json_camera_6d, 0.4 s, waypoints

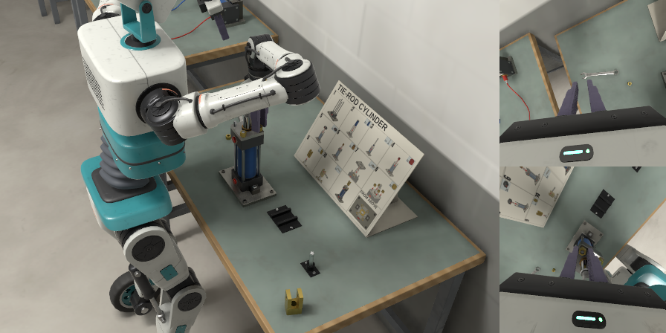R 28 -123 1726, -1 76 65, -60 52 -61, 23. L -90 -462 2028, 24 56 79, 28 74 -61, 23. Base. Camera 1278, 1 -76 -65
{"right": {"position": [0.028, -0.123, 1.726], "rotation": [0.798, 0.396, -0.455, -0.603, 0.516, -0.608], "gripper": 0.023}, "left": {"position": [-0.090, -0.462, 2.028], "rotation": [0.930, -0.368, -0.022, 0.278, 0.740, -0.612], "gripper": 0.023}, "base": [0.000, 0.000, 0.000]}

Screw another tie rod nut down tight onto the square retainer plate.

{"right": {"position": [0.029, -0.122, 1.726], "rotation": [0.949, 0.210, -0.237, -0.316, 0.616, -0.721], "gripper": 0.023}, "left": {"position": [-0.089, -0.462, 2.028], "rotation": [0.930, -0.368, -0.022, 0.278, 0.740, -0.612], "gripper": 0.023}, "base": [0.000, 0.000, 0.000]}
